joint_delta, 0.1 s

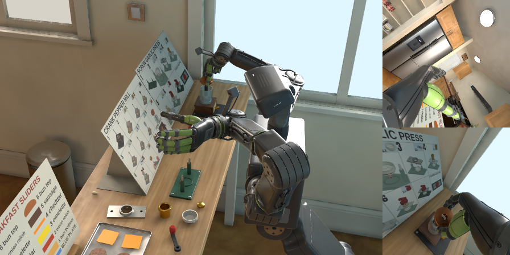R joints 105 107 -86 100 57 -83 72, 322 -679 163, 24 2 -97, 21 -98 3, 51, tips 15 14 124, 24 80 125, 7 81 125, -10 43 56, -22 41 51. L joints 9 146 53 140 -109 109 16, 319 251 537, 98 12 17, 13 -99 -9, 96, tips 15 12 123, 21 -106 124, 4 -106 125, -13 -107 122, -28 -104 102. Torso joints 394. Base. Camera 79 1352 1291, 13 -82 -56, -99 -15 1

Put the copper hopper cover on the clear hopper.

R499499500501500499502485t502518497i499491499m500490498r500500500l500500500 B500500500
